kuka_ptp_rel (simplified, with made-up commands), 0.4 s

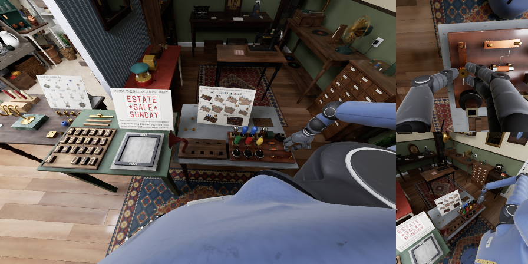R joints 77 103 -115 107 -54 -8 31, 315 -780 70, 0 1 -100, 49 87 1, 12, tips 0 -19 176, 15 16 178, -15 16 178. Torso joints 851. Base. Head -20 54. Camera 120 -37 880, 55 -19 -81, -34 -94 -1

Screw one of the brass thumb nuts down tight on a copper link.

PTP_REL {A1 0.17, A2 0.02, A3 -0.18, A4 0.28, A5 -0.25, A6 -0.51, A7 42.68}
GRIP(0.0)
